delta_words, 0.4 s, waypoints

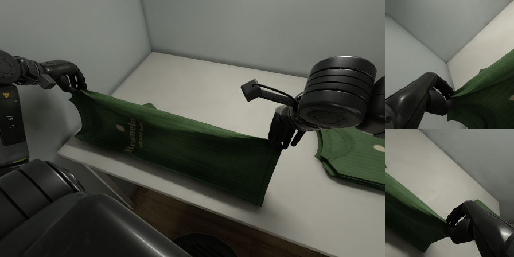R 185 370 242, -6 98 -19, 33 20 92, 1, tips 16 42 123, 21 58 126, 4 58 125, -13 52 122, -27 54 109. L -376 370 462, -3 97 22, -34 20 -92, 2, tips 16 -38 124, 21 -56 126, 4 -54 126, -13 -49 122, -27 -50 109. Base. Head 31 49. Camera 558, -2 78 62, 100 3 0

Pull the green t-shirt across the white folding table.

R right 45 down 87 away 122 tipnear 3 tipleft 1 close 1t502520491i499485494m501493497r500500500l500501500 L right 45 down 85 away 123 tipnear 12 tipleft 5 close 2t500490497i499509497m500504498r500501500l500500500 B500500500
